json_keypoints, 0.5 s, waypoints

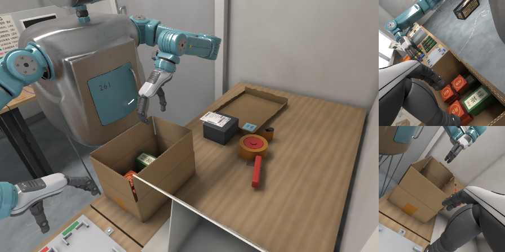R 405 -392 203, 1 19 -98, 14 97 19, 96, tips 15 -12 123, 21 106 124, 4 106 125. L 366 -45 255, 0 0 -100, 5 100 0, 64, tips 15 -7 125, 21 -86 126, 4 -87 126. Base. Camera 845 -493 645, -50 65 -57, 82 57 -6
{"right": {"points": [404.5, -414.3, 320.9, 396.8, -448.0, 192.2, 413.5, -335.3, 213.9], "thumb": [14.8, -12.3, 123.0], "index": [21.4, 106.2, 124.0], "middle": [4.1, 106.2, 125.5]}, "left": {"points": [366.1, -45.4, 375.2, 368.3, -3.1, 255.3, 363.8, -87.4, 255.2], "thumb": [15.0, -6.9, 124.6], "index": [20.9, -86.0, 125.6], "middle": [4.4, -86.7, 125.5]}, "base": [0.0, 0.0, 0.000]}

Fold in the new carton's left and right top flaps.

{"right": {"points": [402.7, -412.3, 322.4, 395.2, -446.3, 193.7, 411.8, -333.5, 215.3], "thumb": [14.8, -12.6, 123.1], "index": [21.4, 106.2, 124.1], "middle": [4.1, 106.4, 125.4]}, "left": {"points": [364.2, -43.4, 375.9, 366.6, -1.2, 255.9, 362.1, -85.8, 255.9], "thumb": [15.1, -6.5, 124.6], "index": [20.8, -85.9, 125.6], "middle": [4.5, -87.3, 125.5]}, "base": [-33.7, 37.7, 0.000]}
